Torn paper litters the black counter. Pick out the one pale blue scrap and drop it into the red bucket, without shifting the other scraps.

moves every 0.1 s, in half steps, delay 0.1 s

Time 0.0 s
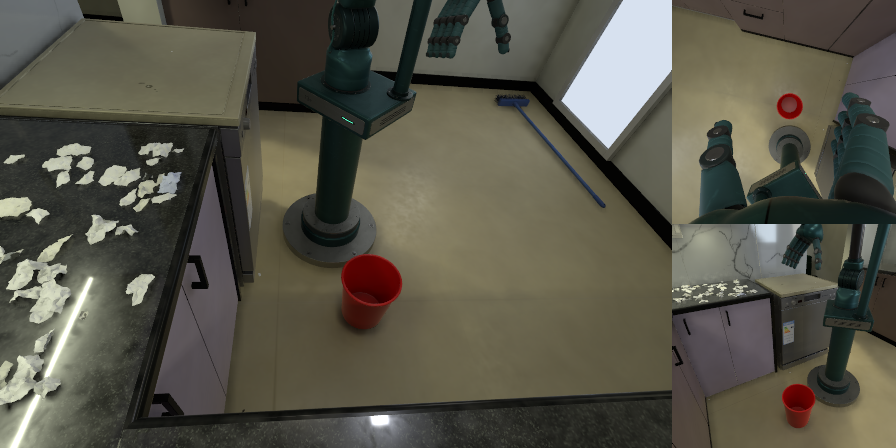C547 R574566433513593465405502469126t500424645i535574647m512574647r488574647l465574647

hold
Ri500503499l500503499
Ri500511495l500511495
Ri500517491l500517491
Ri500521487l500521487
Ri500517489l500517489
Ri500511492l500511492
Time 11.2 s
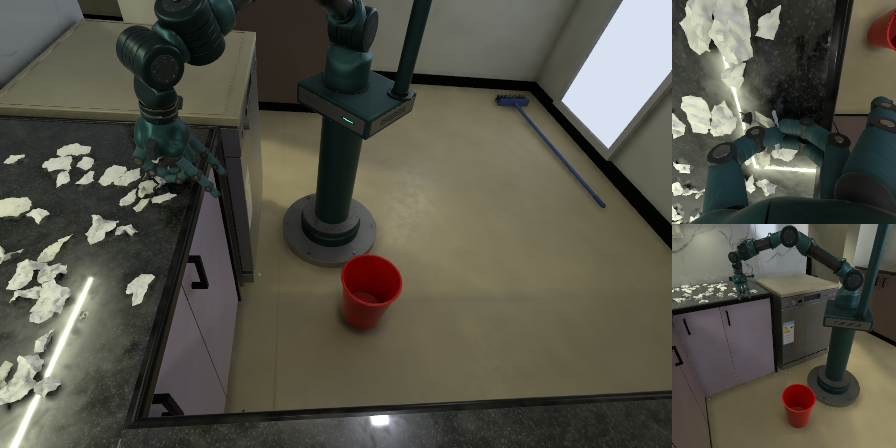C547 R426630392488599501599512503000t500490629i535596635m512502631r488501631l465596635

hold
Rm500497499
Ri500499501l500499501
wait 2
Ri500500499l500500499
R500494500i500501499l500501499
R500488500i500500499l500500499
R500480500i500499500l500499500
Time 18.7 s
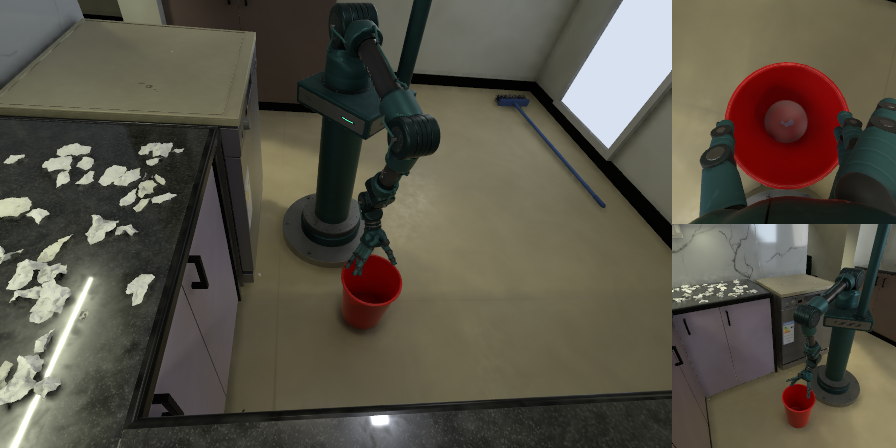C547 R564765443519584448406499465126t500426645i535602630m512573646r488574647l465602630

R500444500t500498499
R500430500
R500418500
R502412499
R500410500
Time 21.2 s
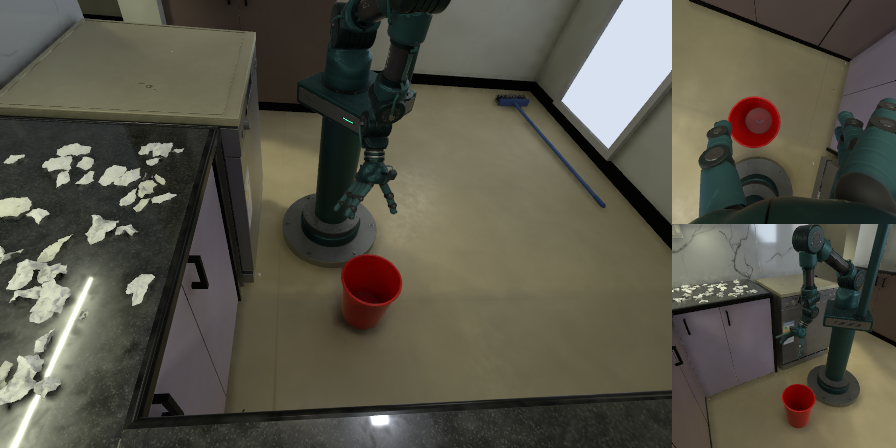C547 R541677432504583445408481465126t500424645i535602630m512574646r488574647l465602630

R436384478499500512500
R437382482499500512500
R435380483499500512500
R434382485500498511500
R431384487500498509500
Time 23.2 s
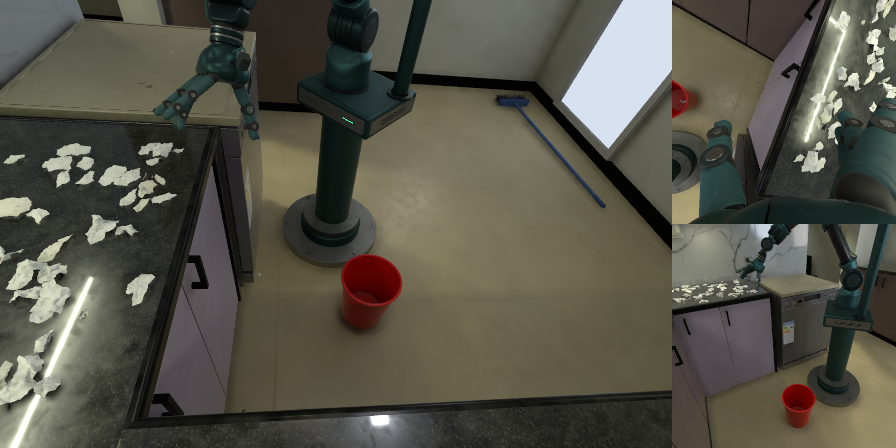C547 R445606402490584447418463457126t500424644i535602630m512574646r488574647l465602630

R375520455500498504500
R386528459500498504500
R396532463502498504500
R412532469501498502500
R428530475499498503500
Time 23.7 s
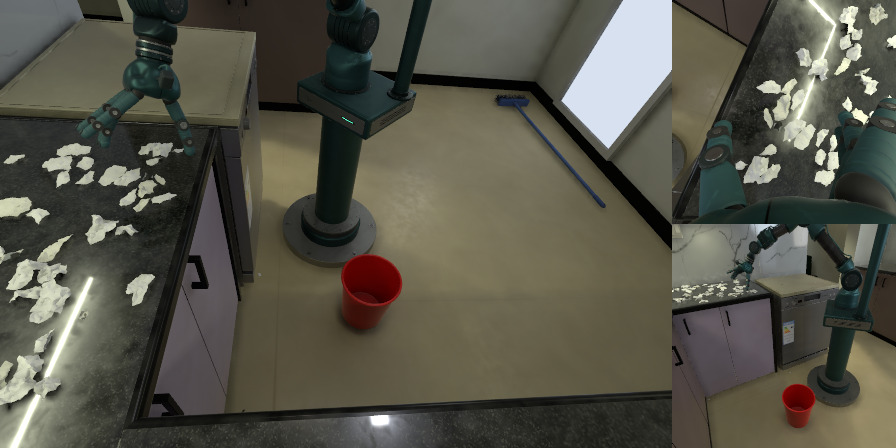C547 R416612391489585449420462454126t500424644i535602630m512574646r488574647l465602630

R451524482
R470516487
hold
R495502498
hold
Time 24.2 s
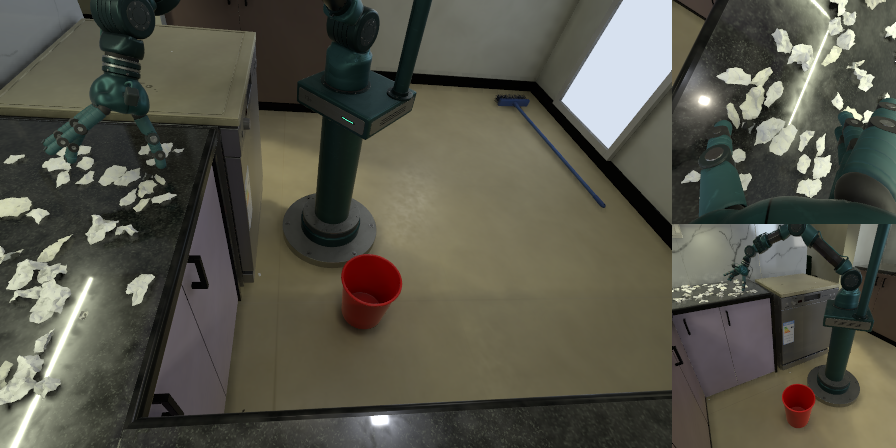C547 R407616388488585448420461454126t500424644i535602630m512574646r488574647l465602630

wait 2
R499502498
R496504495
R495506493
R495508493
R495508493
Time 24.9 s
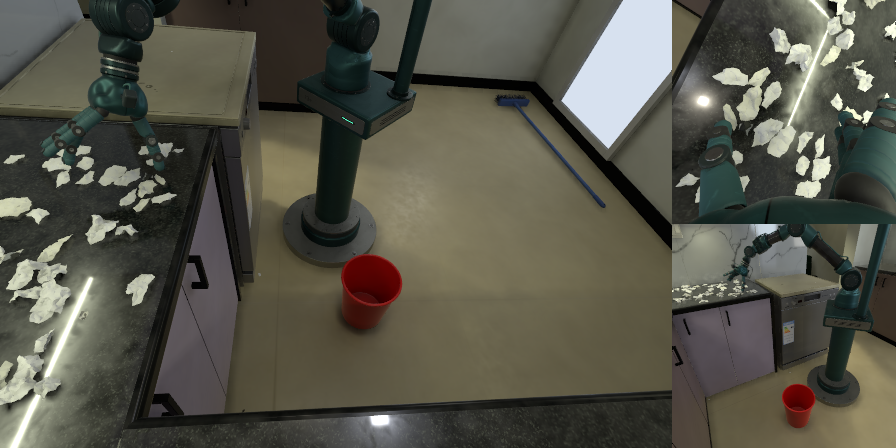C547 R406617387488585448420461454126t500424644i535602630m512574646r488574647l465602630

R495508493
R495508493
R496510495
R497510497
R499510498
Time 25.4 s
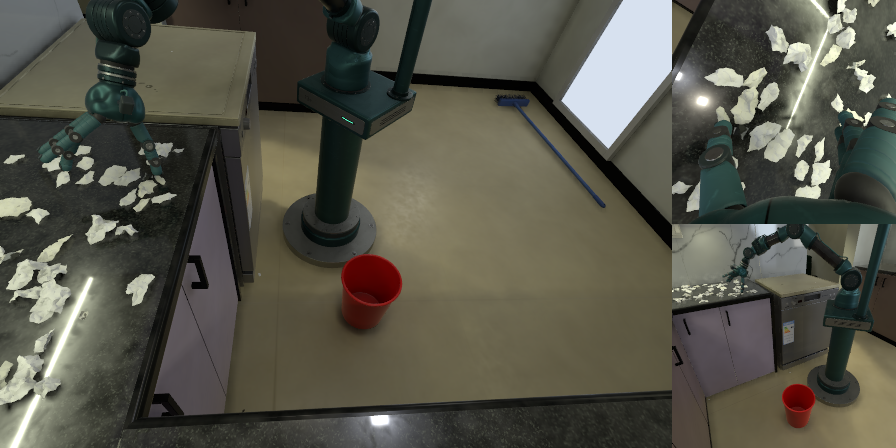C547 R405619385488585448420461454126t500424644i535602630m512574646r488574647l465602630

R499510498
R500512500
R500512500
R500500500
hold
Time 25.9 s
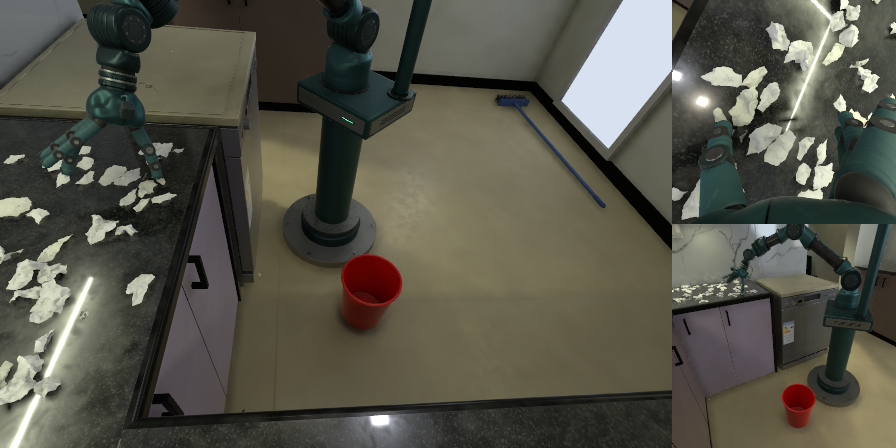C547 R405621385488585448420461454126t500424645i535602630m512574646r488574647l465602630

hold
hold
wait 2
R501500502501502502500
R500500504501506502500
R499502507501512502500
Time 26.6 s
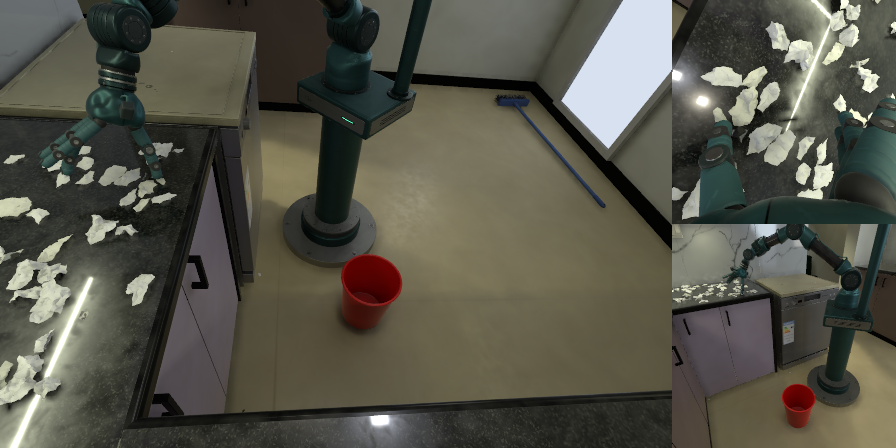C547 R405621385487585448420460455126t500424644i535602630m512574646r488574647l465602630

R498502510500518500500
R499502513500524500500
R500502515500530500500t500499500
R502500519501534502500
R501500522501536502500
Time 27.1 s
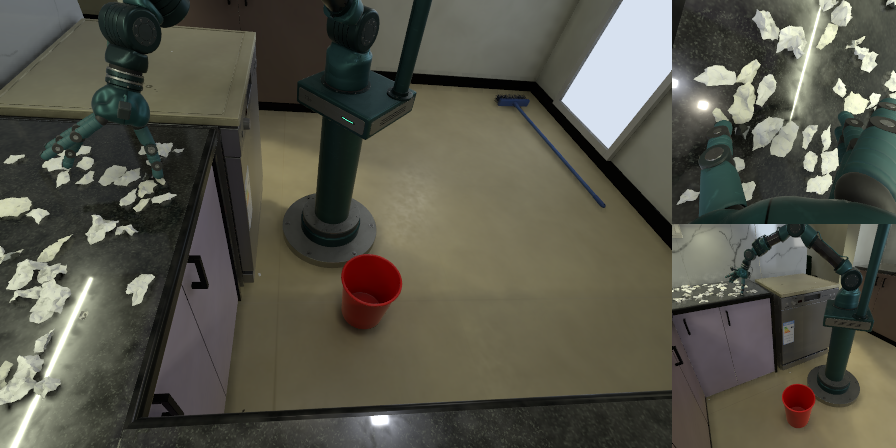C547 R404621389478585452413461471126t500424645i535602630m512574646r488574647l465602630

R503500521501538502500
R503500521500538500500
R504500520500536500500
R504500518501534502500
R505500515501528502500t500501500
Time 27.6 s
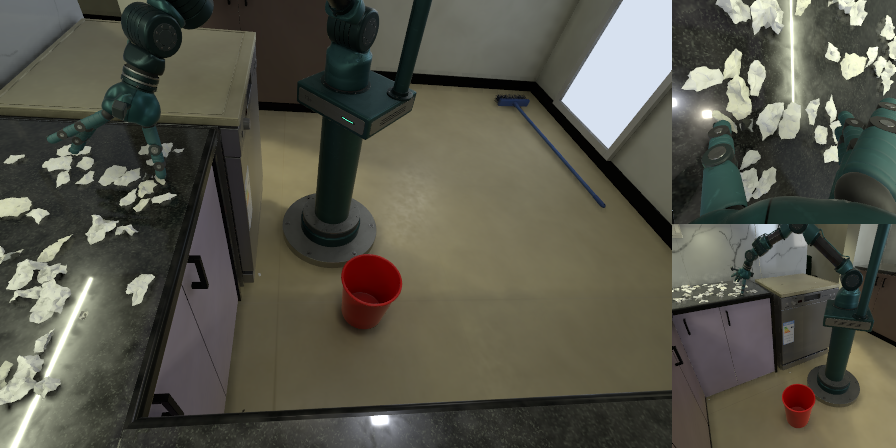C547 R404621395463585462408461503126t500423644i535602630m512574646r488574647l465602630

R506500513501524502500
R502500510500516500500
R504500505500510500500
R501496502
R502488499
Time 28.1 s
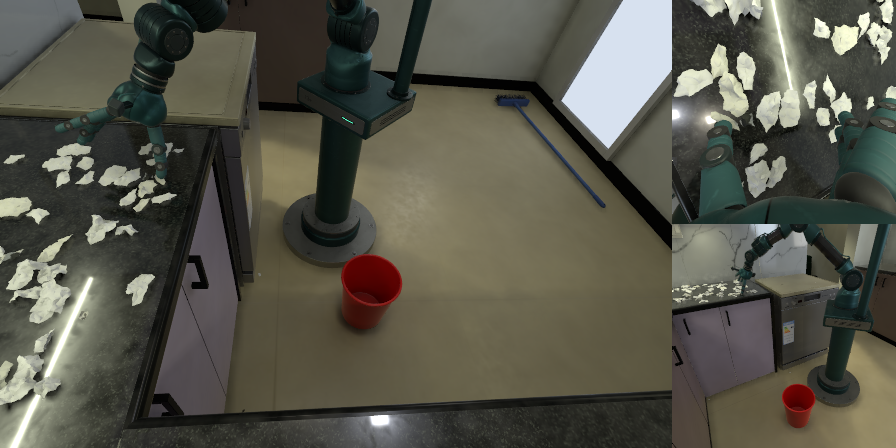C547 R405621397458585467409461515126t500424645i535602630m512574646r488574647l465602630

R500476500
R501464502
R505452507
R511440510
R518430516
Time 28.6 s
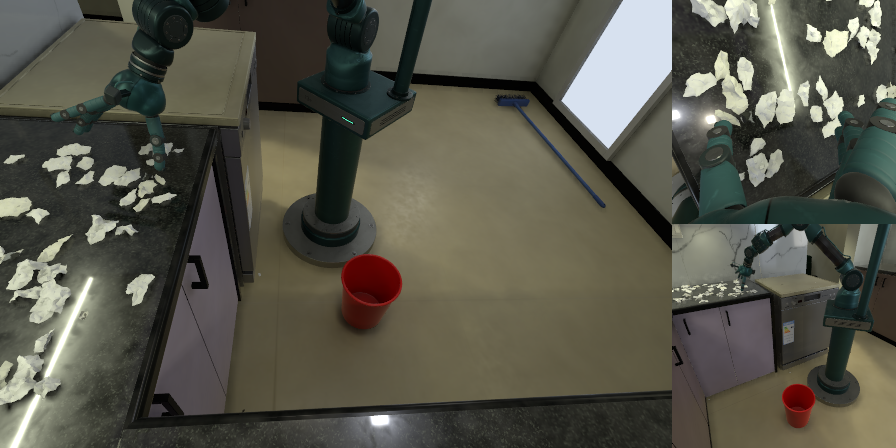C547 R406612398458585467409460515126t500424645i535602630m512574646r488574647l465602630

R522430521
R527432525
R530438528
R527448527
R524460524
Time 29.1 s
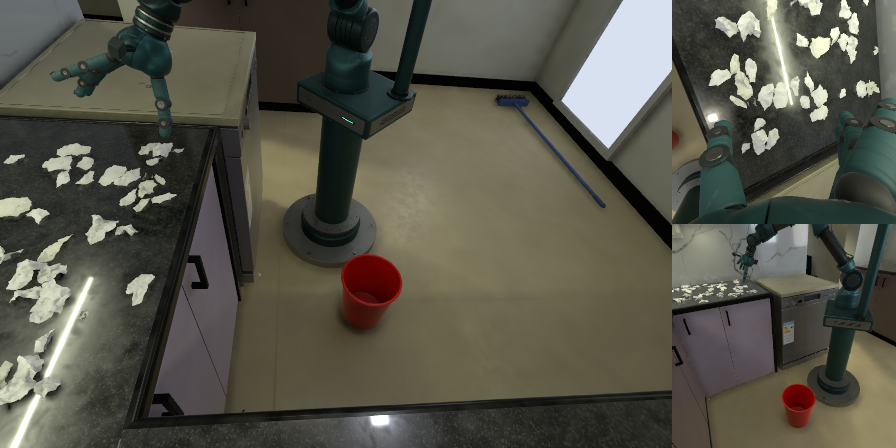C547 R412596404458584467409460515126t500424645i535602630m512574646r488574647l465602630

R519476518
R512486512
R505494507
hold
hold
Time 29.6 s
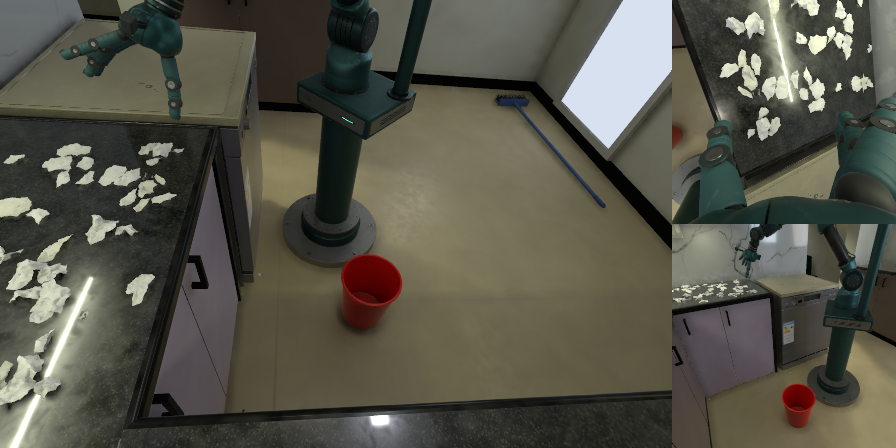C547 R416591407458585467409460515126t500424645i535602630m512574646r488574647l465602630

R497512493
R493526484
R488548473
R485560465
R482572460
